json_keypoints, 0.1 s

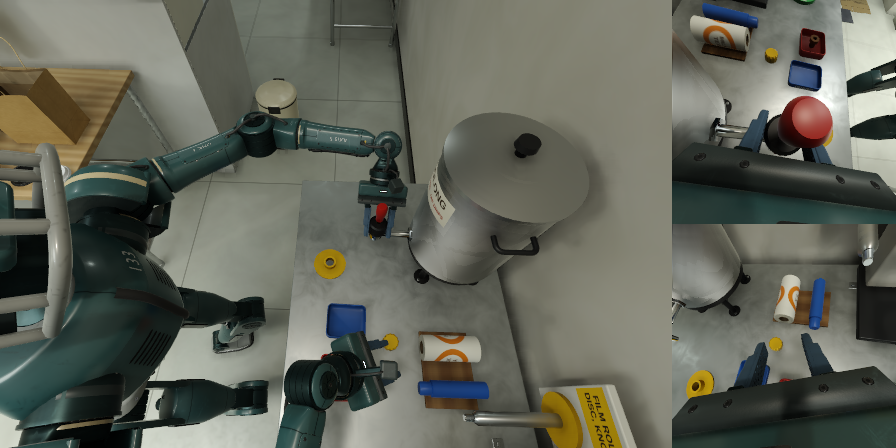R 533 -133 188, 67 12 -73, 18 -98 0, 48. L 580 158 156, -16 -66 -74, -97 23 0, 43. Base. Camera 421 -180 839, 8 48 -87, 99 -14 1
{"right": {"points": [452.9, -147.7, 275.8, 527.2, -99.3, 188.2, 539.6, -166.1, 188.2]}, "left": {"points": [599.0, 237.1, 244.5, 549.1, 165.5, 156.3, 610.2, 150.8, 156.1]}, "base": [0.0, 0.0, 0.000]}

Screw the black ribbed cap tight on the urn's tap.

{"right": {"points": [452.4, -147.0, 276.3, 526.8, -98.6, 188.7, 539.2, -165.4, 188.7]}, "left": {"points": [605.4, 237.2, 245.1, 553.9, 169.7, 156.2, 604.4, 152.3, 156.3]}, "base": [0.0, 0.1, 0.000]}
